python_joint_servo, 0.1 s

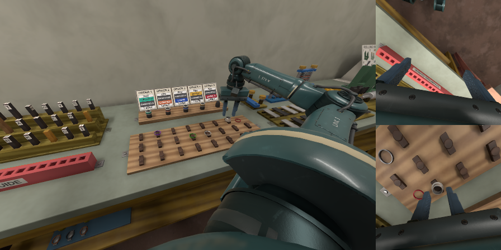R joints 83 102 -69 97 -87 103 -133, 294 -577 39, 0 0 -100, 78 62 0, 33. L joints 142 37 -116 91 129 -98 47, 427 196 207, 0 0 -100, 0 100 0, 110. Torso joints 334. Base. Head -48 35. Camera 88 -65 333, 55 -60 -57, -74 -67 0
right.servo_j([1.441, 1.781, -1.204, 1.697, -1.513, 1.802, -2.316])
right.gripper.move(0.033)
left.servo_j([2.476, 0.651, -2.026, 1.593, 2.260, -1.714, 0.828])
left.gripper.move(0.110)
torso.move(0.334)
base.move(0.000, 0.000, 0.000)
head.move(-0.830, 0.611)

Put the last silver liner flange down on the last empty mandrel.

right.servo_j([1.482, 1.787, -1.251, 1.704, -1.517, 1.798, -2.319])
left.servo_j([2.476, 0.653, -2.027, 1.597, 2.258, -1.711, 0.829])
torso.move(0.335)
